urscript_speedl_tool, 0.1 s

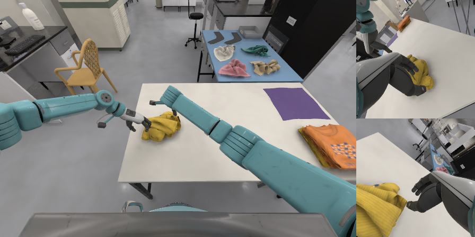R -7 527 466, 1 100 1, 28 -1 96, 30, tips 15 24 124, 21 69 125, 4 69 126. L -192 560 368, 2 100 0, -100 2 -6, 46, tips 15 -16 124, 21 -77 125, 4 -78 125. Base. Head 0 52. Camera 1447, 0 79 62, 100 0 0

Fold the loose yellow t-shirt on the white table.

speedl(in_tool([0.011, 0.010, 0.013, 0.00, 0.00, 0.00]), a=5) # right
rq_move(175) # right
set_thumb([0.000, 0.000, 0.000]) # right
set_index([0.000, 0.000, 0.000]) # right
set_middle([0.000, 0.000, 0.000]) # right
speedl(in_tool([-0.010, -0.002, 0.021, -0.03, 0.05, 0.09]), a=5) # left
rq_move(132) # left
set_thumb([0.000, 0.000, 0.000]) # left
set_index([0.000, 0.000, 0.000]) # left
set_middle([0.000, 0.000, 0.000]) # left
set_base([0.000, 0.000, 0.00])
set_head([0.00, 0.00])
